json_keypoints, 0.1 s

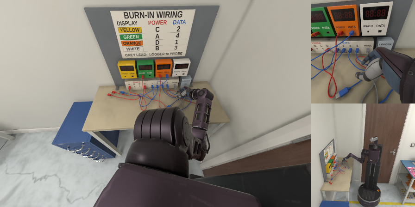R 21 -576 87, 68 2 -73, 3 -100 0, 16, tips 13 19 105, 12 60 105, 5 37 62, -8 34 55, -18 33 50. Base. Head -78 52. Camera 64 -76 609, 13 -60 -79, -98 -21 0
{"arm": {"points": [-60.9, -578.4, 175.2, 20.4, -557.6, 87.5, 21.5, -593.7, 87.4], "thumb": [12.8, 19.4, 104.6], "index": [12.4, 59.6, 105.2], "middle": [5.1, 36.7, 62.5], "ring": [-8.3, 33.9, 55.5], "little": [-18.3, 32.9, 49.5]}, "base": [0.0, 0.0, 0.000], "head": [-1.360, 0.909]}

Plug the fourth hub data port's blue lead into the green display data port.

{"arm": {"points": [-56.4, -586.7, 174.6, 21.6, -552.4, 88.2, 28.9, -587.7, 88.3], "thumb": [12.0, 18.7, 104.6], "index": [12.2, 59.8, 105.0], "middle": [5.2, 36.2, 61.8], "ring": [-8.4, 33.7, 55.0], "little": [-18.2, 32.9, 49.4]}}
